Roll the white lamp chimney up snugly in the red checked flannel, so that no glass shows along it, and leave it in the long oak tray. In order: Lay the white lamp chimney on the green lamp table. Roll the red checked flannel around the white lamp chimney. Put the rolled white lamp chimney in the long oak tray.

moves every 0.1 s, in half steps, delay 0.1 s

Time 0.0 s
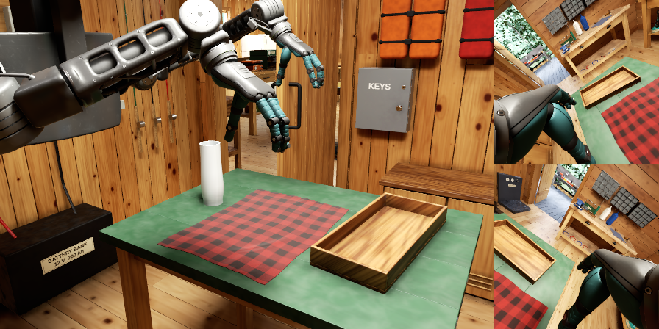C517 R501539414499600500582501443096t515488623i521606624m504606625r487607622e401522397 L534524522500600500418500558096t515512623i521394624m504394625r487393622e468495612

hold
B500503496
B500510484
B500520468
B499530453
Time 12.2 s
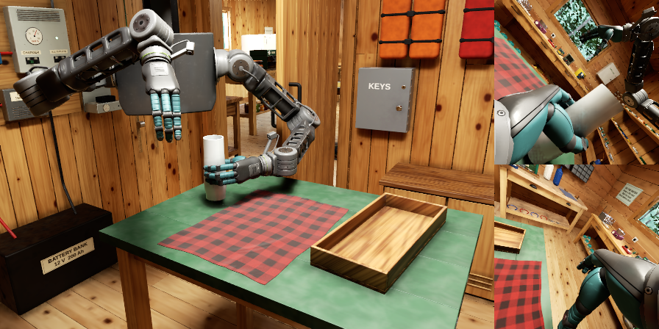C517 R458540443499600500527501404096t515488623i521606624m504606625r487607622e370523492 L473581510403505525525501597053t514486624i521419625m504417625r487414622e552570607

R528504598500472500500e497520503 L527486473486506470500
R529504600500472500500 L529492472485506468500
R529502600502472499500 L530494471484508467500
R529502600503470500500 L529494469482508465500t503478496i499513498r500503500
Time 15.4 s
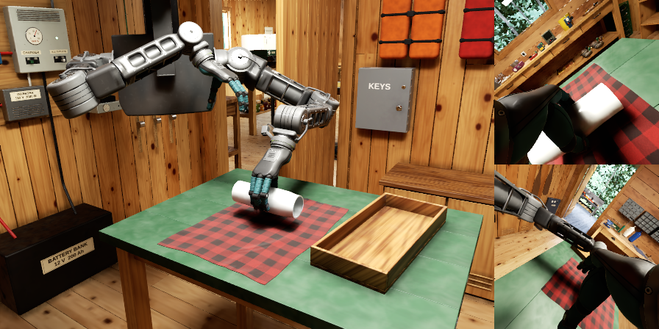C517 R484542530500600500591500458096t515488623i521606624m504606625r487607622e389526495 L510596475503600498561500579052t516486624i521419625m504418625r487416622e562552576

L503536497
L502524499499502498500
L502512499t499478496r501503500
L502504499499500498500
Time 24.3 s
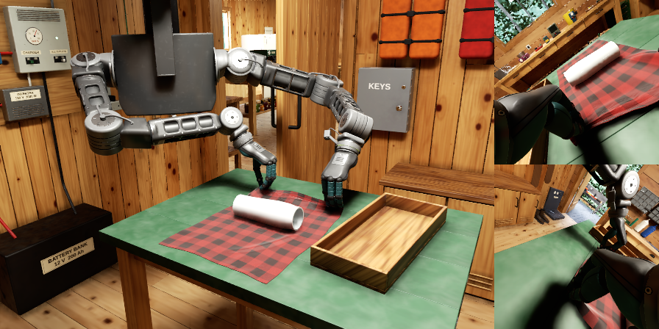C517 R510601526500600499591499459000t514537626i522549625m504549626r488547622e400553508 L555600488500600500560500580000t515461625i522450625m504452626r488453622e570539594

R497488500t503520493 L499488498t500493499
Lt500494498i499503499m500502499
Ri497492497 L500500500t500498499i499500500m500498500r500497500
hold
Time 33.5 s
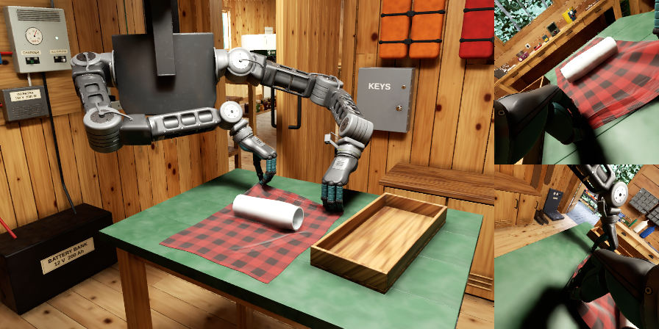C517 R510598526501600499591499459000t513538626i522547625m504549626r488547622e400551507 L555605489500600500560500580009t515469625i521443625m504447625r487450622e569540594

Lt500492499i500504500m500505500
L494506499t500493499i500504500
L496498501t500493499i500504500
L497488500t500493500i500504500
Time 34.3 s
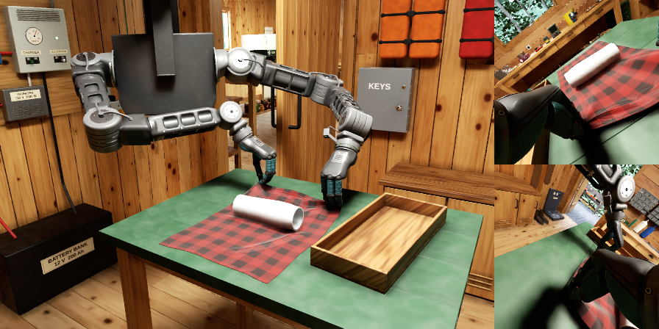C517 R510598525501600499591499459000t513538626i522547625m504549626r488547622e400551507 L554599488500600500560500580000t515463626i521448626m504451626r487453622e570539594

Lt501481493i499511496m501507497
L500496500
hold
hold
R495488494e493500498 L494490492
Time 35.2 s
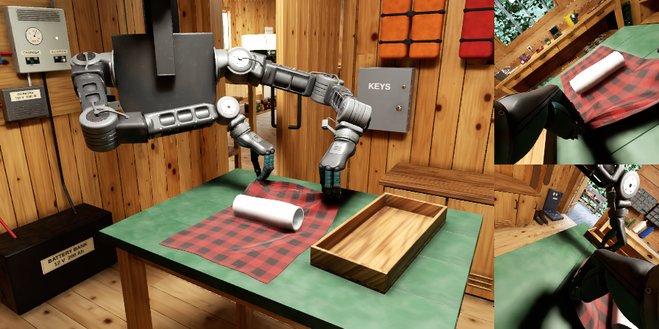C517 R508592522501600500591499459000t513538626i522547625m504549626r488547622e398549505 L551591484500600500560500580000t515463625i521449626m505451626r487453622e570539591

R460426447 L461434444
R455436441 L456446438
R449448433 L451460432
R446464426 L444480427
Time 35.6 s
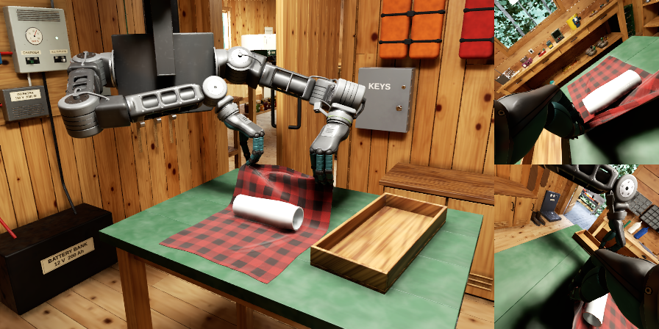C517 R500577511501600500591499459000t513538626i522547625m504549626r488547622e389538497 L543578473500600500560500580000t515463625i521449626m505451626r487453622e566543579

R443480423 L444496427
R442500421 L449518433
R444516424e438510499 L457532440e467510447
R452532434 L464542452e470512460
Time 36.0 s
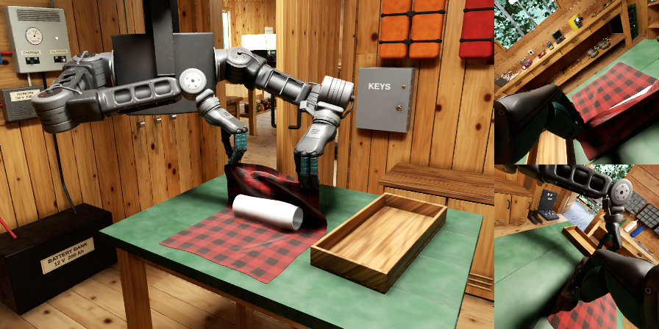C517 R487572495501600500591499459000t513538626i522547625m504549626r488547622e375535494 L531577457500600500560500580000t515463625i521449626m505451626r487453622e559547562

R462542446 L472544461497500500500
R472552461 L477546468
R482554474498500501500 L478544469
R488554482 L482540474
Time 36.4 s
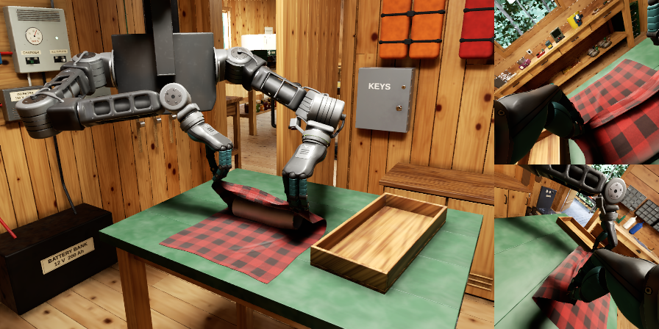C517 R479581483501600500591499459000t513538626i522547625m504549626r488547622e365539495 L525586448500600500560501580000t515463625i521449626m505451626r487453622e552550554

R490552485 L485536478
R489546486 L490528488
R487540484 L494518492
R492528486
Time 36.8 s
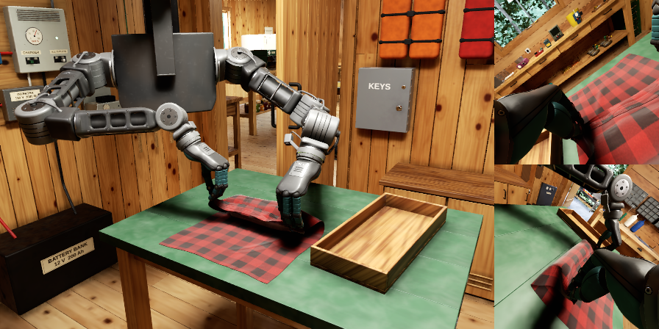C517 R476592479500600500591500459000t513538626i522547625m504549626r488547622e363543497 L521594444500600499560501580000t515463625i521449626m505451626r487453622e548552550

R495518491 L500502500
R497508497
hold
hold
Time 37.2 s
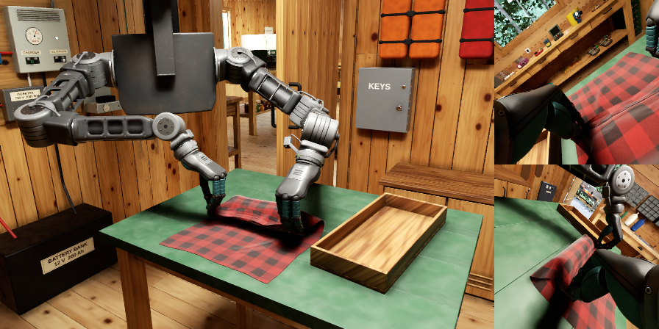C517 R475596477500600499591499459000t513538626i522547625m504549626r488547622e362544498 L521595443500600499560501580000t515463625i521449626m505451626r487453622e547553550

hold
hold
hold
R502500499
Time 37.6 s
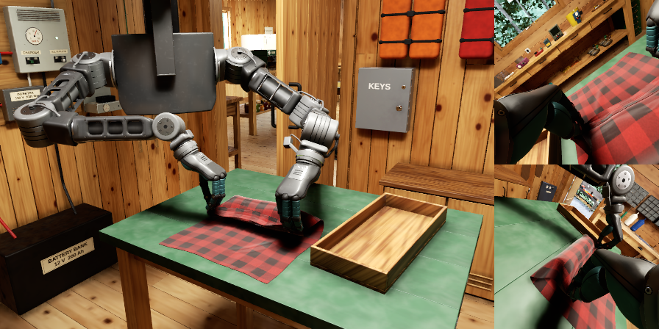C517 R475596478500600499591499459000t513538626i522547625m504549626r488547622e362544498 L521595443500600499560501580000t515463625i521449626m505451626r487453622e547553550

hold
hold
R501500502
hold
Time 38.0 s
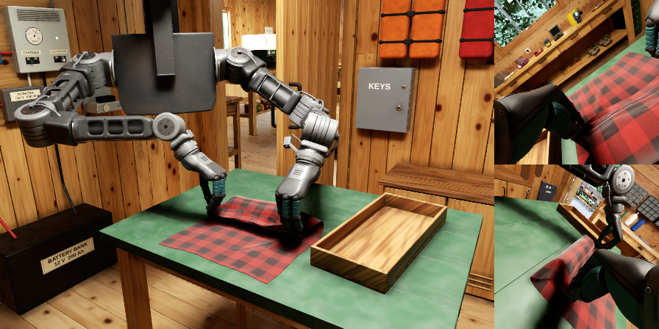C517 R475596477500600499591499459000t513538626i522547625m504549626r488547622e362544497 L521595443500600499560501580000t515463625i521449626m505451626r487453622e547553550

hold
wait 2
R499500498t503518494i498493497m501495497r500501500 L499500498t501483494i499508497m500505497r500499500
Rt503508497i499502500m500504499r499509501 Lt500494497i500498499m499495499r499490501
R497500497t502493499i500516502m500515500r499520502 L497500497t500510499i500482501m499483499r499477502
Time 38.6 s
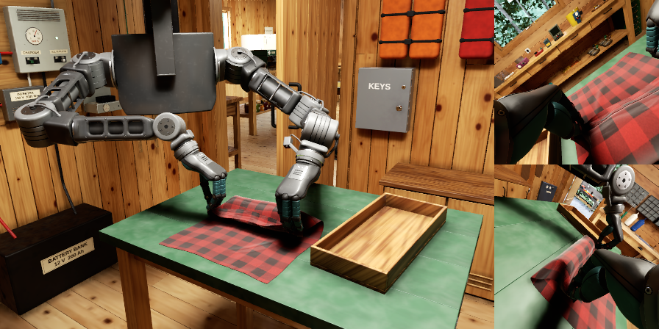C517 R475596478500600499591499459000t513538626i522547625m504549626r488547622e362544497 L521595443500600499560501580000t515463625i521449626m505451626r487453622e547553550

R496498495t502486499i500523502m500518500r499521500 L497500497t500518499i500476500m500478499r500477500
R496496495t502483499i499520499m500517499r501515499 L496496495t500520500i500479499m500479499r501485499
R496488495t500489500i499510499m500509500 L496490495t500512500i500490499m500488500r501491498
R497468497t500496500i499502499 L496474495
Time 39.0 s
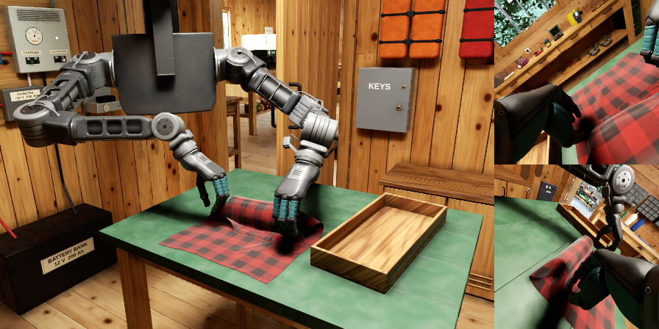C517 R474596477500600499591499459024t515528624i522568626m504566626r487568622e362544497 L520594443500600499560501580032t515476624i521428626m504431625r487430622e547553549

R497448497m500501500 L497456497
R497436497t500501500 L499438496
R497432497 L499432496
R497442497 L497446497
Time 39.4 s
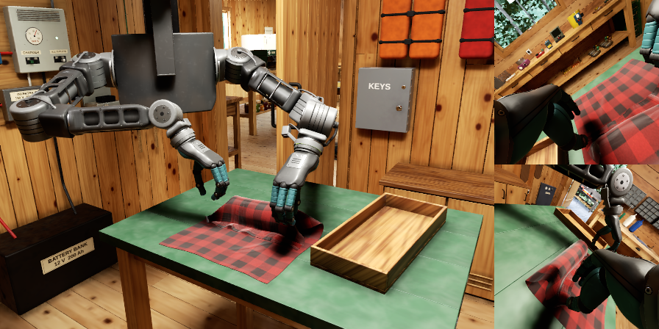C517 R473586476500600499591499459031t515524624i521570625m504570625r488570622e361540496 L520586442500600499560501580041t515481624i521425625m504426625r487425622e547550548

R499462498 L499462498
R500482500 L500482500
hold
hold
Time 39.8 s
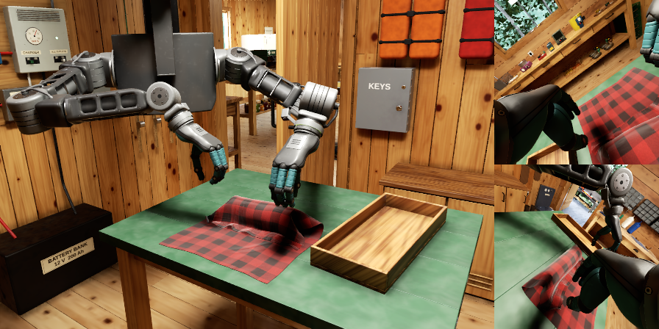C517 R473577476500600499591499459030t515524624i521570625m504570625r488570622e361535495 L520577441500600499560501580041t515481624i521425625m504426625r487425622e548547546

R500500500
Lt508508500i500492500m500491500r500492500
Lt526525498i499480500m500477500r500476500
Lt525534496i500475499m500472501r500473499
Lt524535489i501472495m500472498r499473496
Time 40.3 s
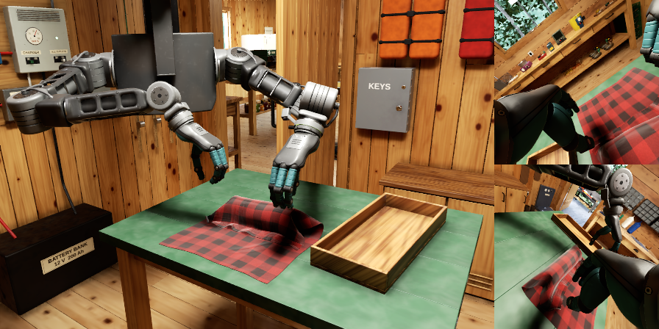C517 R473577475500600499591499459030t515524624i521570625m504570625r488570622e361535495 L520577441500600499560501580069t531496625i521412626m504411626r487410622e548547546

Lt524529481i503473491m501472494r497473492
Lt525518482i504475489m501472491r497474489
Lt521508486i503477487m500473488r497475486
Lt519501488i502480486m500479489r498481487
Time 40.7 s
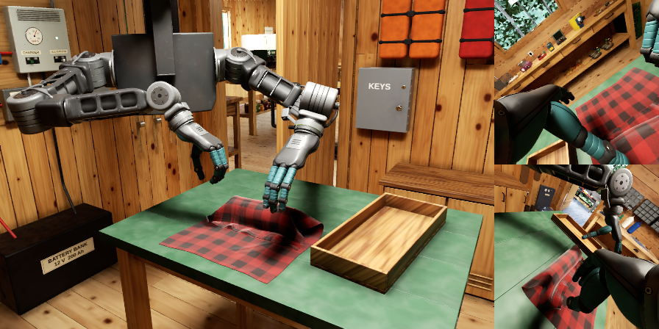C517 R473577475500600499591499459030t515524624i521570625m504570625r488570622e361535495 L520577441500600499560501580096t562527607i524379616m505375620r485376613e548547546

Lt522500483i502484485m500485491r499487491
Lt523496483i501488487m500490494r499491494
Lt521494483i501493492m500492495r499493495
Lt520492479m500493495r499496496
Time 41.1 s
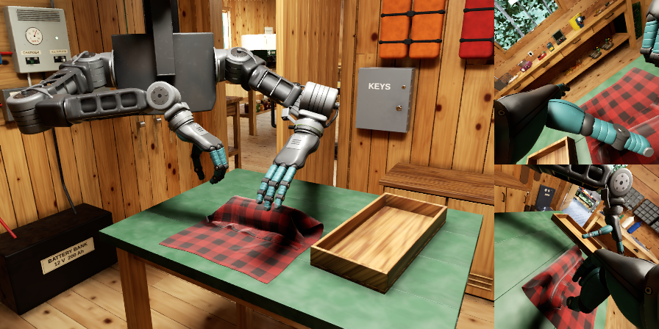C517 R473577475500600499591499459030t515524624i521570625m504570625r488570622e361535495 L520577441500600499560501580096t589524590i526359599m504355609r483358601e548547546

Lt519493475m500493495
R498500501 L500500503t516492476m500495496
R496496511 L497506512497500503500t512492478
R492494522e490506503 L497514528491500508500t510491475
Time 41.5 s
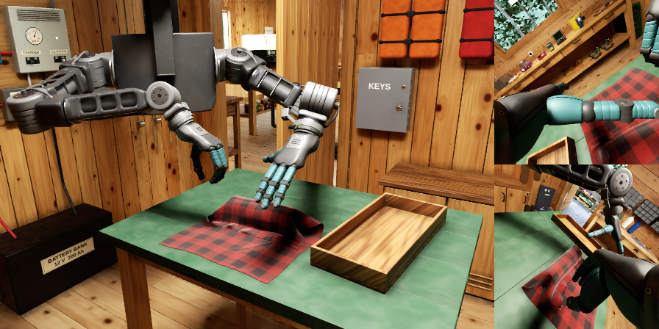C517 R473577476500600499591499459030t515524624i521570625m504570625r488570622e361535495 L520577441500600499560501580096t610513566i527357597m504347603r482356598e548547546

R486488540 L496528549483500514500t508489473
R479486557 L494538569477500519500t506490479
R474480572 L491546582472500523500e548532623
R469478579 L489546586470500524500
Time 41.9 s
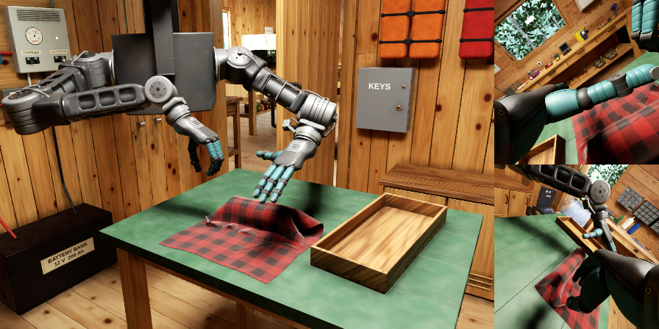C517 R470574485501600499591499459030t515524624i521570625m504570625r488570622e357536495 L518583453489598485559519579096t622500534i527357597m504347602r482355597e554553561

R473478575 L490546590473500521500
R476482563 L489548591477500519500
R482486545 L489552591481500515500
R488490530 L489554586486500511500
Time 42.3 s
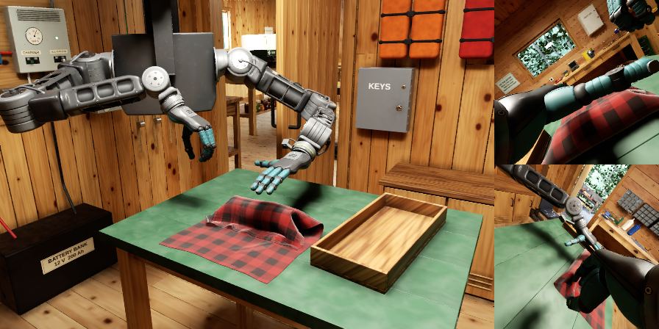C517 R464570500501600499591499459030t515524624i521570625m504570625r488570622e353535496 L515593471475591466554542573096t622498532i527357597m504347602r482355597e562556588

R496496514 L491554566491500508500
L494554543494500505500
L498550520
R500500500 L499542506
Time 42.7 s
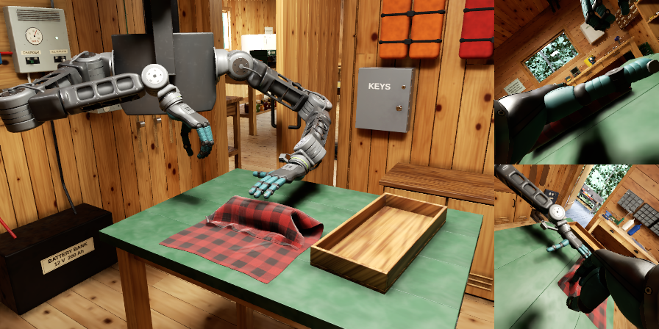C517 R463569503500600499591500459030t515524624i521570625m504570625r488570622e352534496 L513604483471587459551550570096t622498532i527357597m504347602r482355597e561557603

L500528500
L500516500
hold
hold
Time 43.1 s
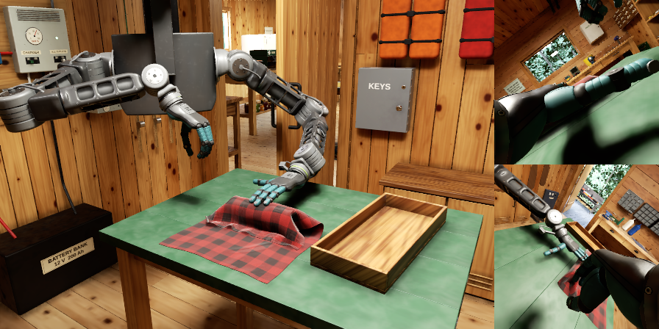C517 R463569503500600500591500459030t515524624i521570625m504570625r488570622e352534496 L513609483471586459551550569096t622498532i527356596m504347602r482353595e558562604

L500504500r500502503
hold
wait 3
L495504494
L487504484
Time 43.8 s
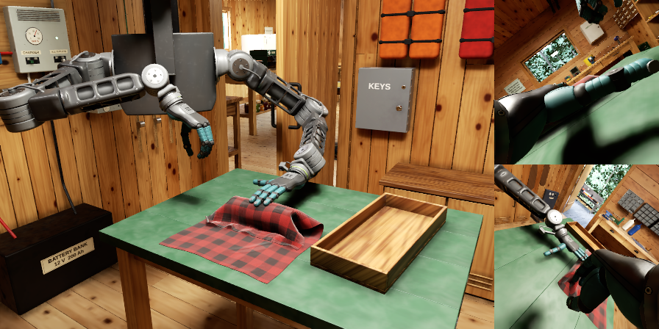C517 R463569503500600500591500459030t515524624i521570625m504570625r488570622e352534496 L513609483471586459551550569096t622498532i527356596m504347602r482353595e558562604

L476506470
L469508458
L460508447e488518443
L455506441e483520437
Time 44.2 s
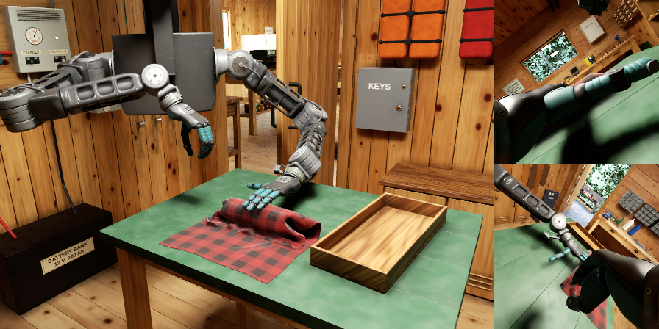C517 R463569503500600499591500459030t515524624i521570625m504570625r488570622e352534496 L508610476470586459552550569096t622498532i527356597m504347602r483352594e557565598

L453506438e475524433
L452506436e469524433
L452508436e466522432
L453508438504500502500
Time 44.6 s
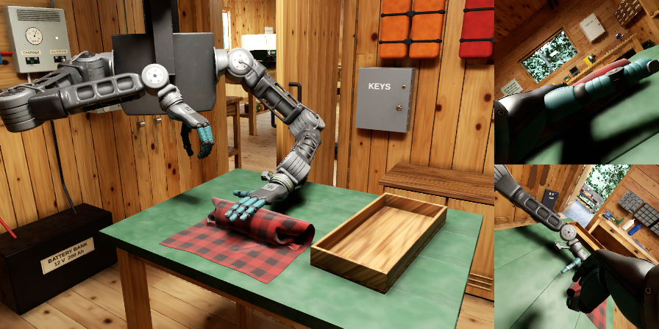C517 R463569503500600499591500459030t515524624i521570625m504570625r488570622e352534496 L498610463471587459552550569096t622498532i527357597m504347602r483353595e552570585

L455506444504500505500
L457504450505500506500
L465498459
L475498472505500503500
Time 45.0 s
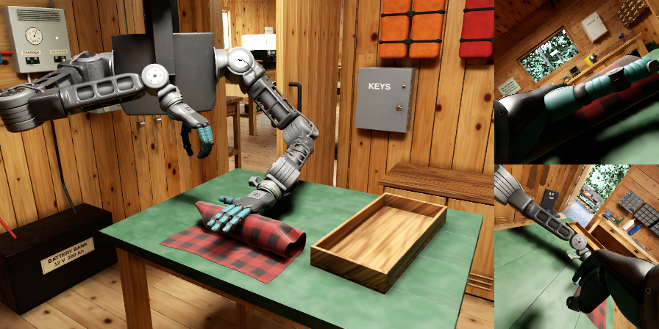C517 R463569503500600499591500459030t515524624i521570625m504570625r488570622e352534496 L490610452469586460550551570096t622498532i527357597m504347602r482355597e544573572

L490484490
L506470508501500502500
L526468533497500500500
L544478555497500497500
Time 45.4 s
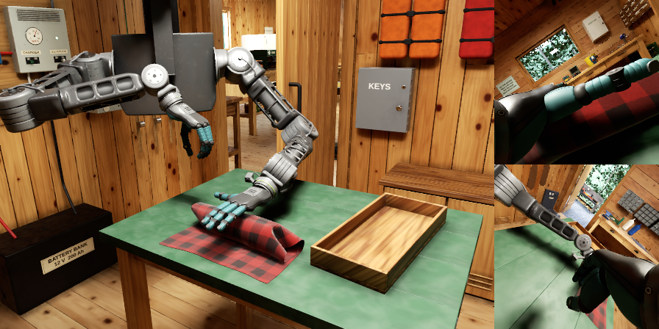C517 R463569503500600500591500459030t515524624i521570625m504570625r488570622e352534496 L487605450468587462550550571096t622498532i527357597m504347602r482355597e543573569

L553490570497500497500
L556494573497500497500
L546496561
L530498540499500498500
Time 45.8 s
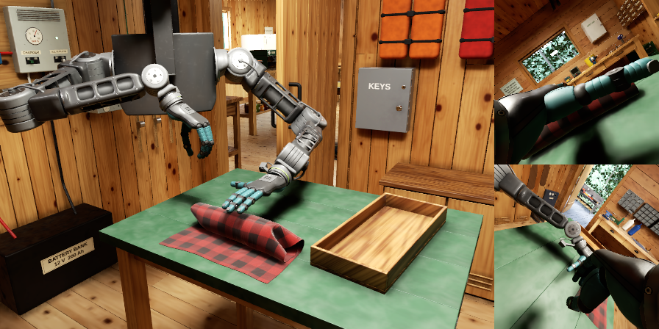C517 R463569503500600500591500459030t515524624i521570625m504570625r488570622e352534496 L499603464470587460551550570096t622498532i527357597m504347602r482355597e553568583

L515500519
L504500505
hold
hold
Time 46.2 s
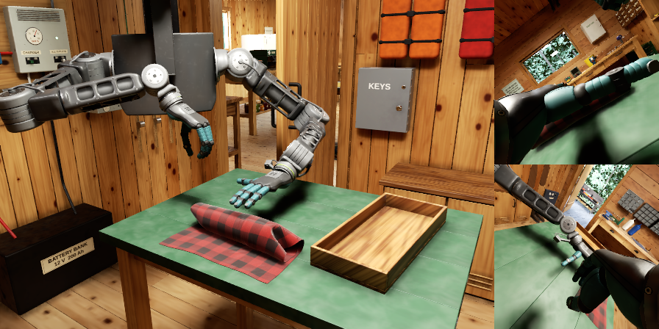C517 R463569503500600500591500459030t515524624i521570625m504570625r488570622e352534496 L502603468471587460551550570096t622498532i527357597m504347602r482355597e556565588

L496508495
L494516492500502500500
L492524491
L494530489
